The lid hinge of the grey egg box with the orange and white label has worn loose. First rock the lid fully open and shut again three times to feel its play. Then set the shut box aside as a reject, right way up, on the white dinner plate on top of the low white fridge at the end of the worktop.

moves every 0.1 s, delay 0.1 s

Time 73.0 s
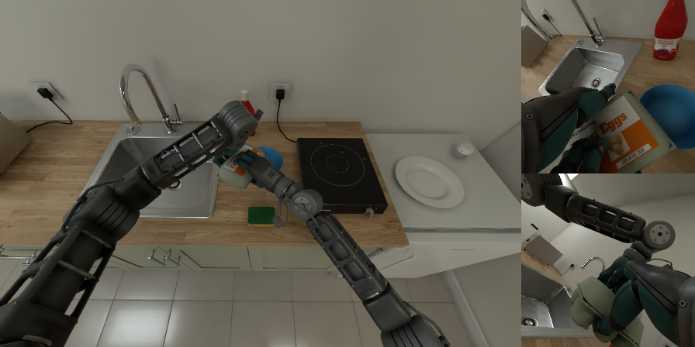C556 R485631343446563557447423535061t515507624i521584626m504583625r488578622e575631236 L479639354530594483582465454000t564404579i523420605m505416611r486422606e417601294 E515555

B505479499
B504485500
Li500502498 B502492500
B501496500
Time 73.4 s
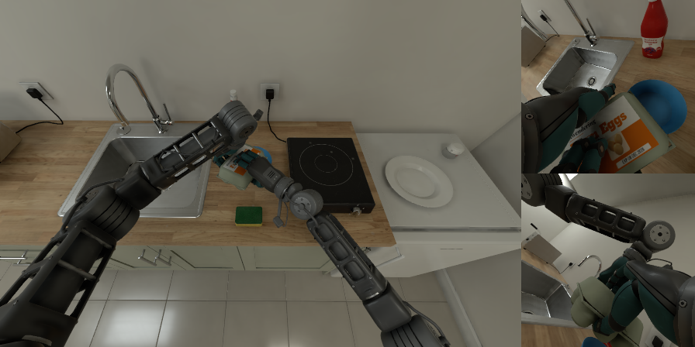C556 R485630343446563557447423535061t515507624i521584626m504583625r488578622e574631236 L479639354530594483582465454000t564404579i523420605m505416611r486422606e415601294 E515555

B501496500
B503490500
B504483499
B506476499
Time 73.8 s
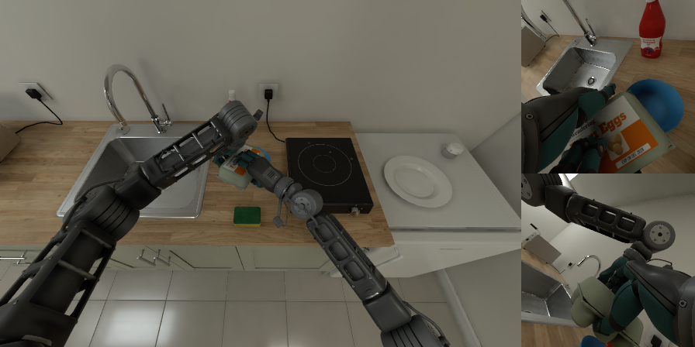C556 R485630344446562557447423535061t515507624i521584625m504583625r488578622e575631235 L478639354530594483582466454000t564404579i523419604m505416611r486422606e417601294 E515555

B508470499
B510464500
B511458499
B512453499
